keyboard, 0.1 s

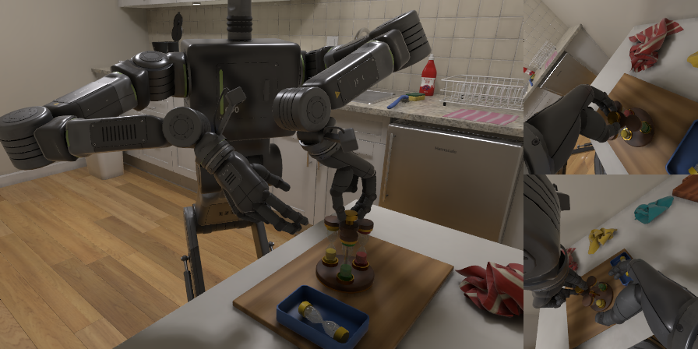R 52 288 623, 76 55 35, 20 31 -93, 80, tips 15 -1 124, 24 94 125, 7 94 125, -10 40 66, -22 39 60. L 163 314 644, 0 100 1, -91 0 -42, 19, tips 15 -29 124, 24 -63 125, 6 -63 124, -10 -40 63, -21 -39 57. Base. Camera 463, 0 35 94, 100 0 0

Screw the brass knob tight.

L> d1 f1 e10 x15 little 0 0 -1
